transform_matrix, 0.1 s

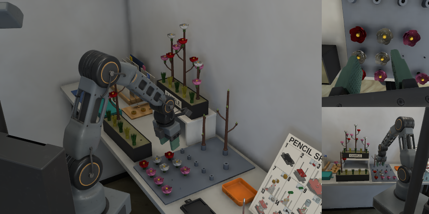R 448 -138 924, 16 -6 -98, -39 -92 -1, 48. Camera -777 -683 1816, 79 37 -48, 41 -91 -3
matrix: 0.907 -0.389 0.161 0.448 -0.384 -0.921 -0.062 -0.138 0.173 -0.006 -0.985 0.924; gripper: 0.048

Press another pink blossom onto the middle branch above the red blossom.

matrix: 0.887 -0.437 0.151 0.431 -0.431 -0.899 -0.075 -0.182 0.168 0.002 -0.986 0.899
